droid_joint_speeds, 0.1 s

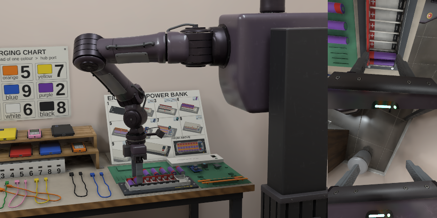R joints 29 5 13 87 -4 -116 54, 559 -331 174, 0 0 -100, 90 44 0, 110. L joints 89 74 -125 113 -56 -13 -145, 345 346 41, 0 0 -100, -100 0 0, 64. Torso joints 798. Base. Camera -1245 680 576, 95 -26 -18, -27 -96 -1

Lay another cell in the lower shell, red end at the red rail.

[0.00, 0.00, 0.00, -0.01, 0.00, 0.00, 0.00, 0.00, -0.02, -0.01, -0.01, -0.02, 0.03, 0.01, -0.01, 0.28, 0.000, 0.000, 0.000, 0.00]
